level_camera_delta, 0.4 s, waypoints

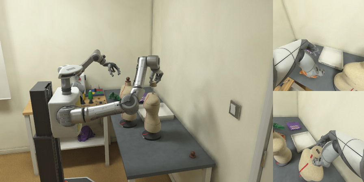R 127 535 1674, -23 95 19, 65 0 76, 48, tips 13 16 134, 26 80 135, 7 81 135, -11 47 60. L -185 580 2058, 43 82 -37, -64 0 -77, 59, tips 12 -13 134, 25 -89 136, 7 -88 135, -11 -43 71. Base. Camera 985, 0 34 94, 100 0 0

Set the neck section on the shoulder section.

R501504499499501499486t501518498i499491499m500491498r501500500 L500500500500500500501t500500500i500500500m500500500r500500500 B500500500
